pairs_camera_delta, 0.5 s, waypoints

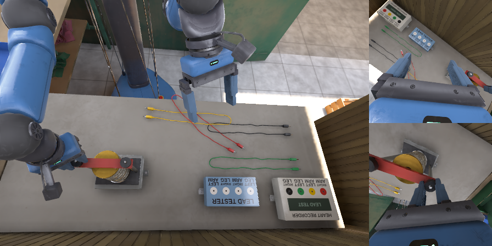R -298 105 488, -10 37 92, -84 47 -28, 27. L 64 -37 407, 19 80 57, -88 39 -26, 94. Camera 780, 10 -37 -92

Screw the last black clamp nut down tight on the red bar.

R: position x=-2 y=+0 z=-1 rotation rx=+0.0 ry=+0.0 rz=-0.1 grip=+14 | L: position x=-1 y=+0 z=+0
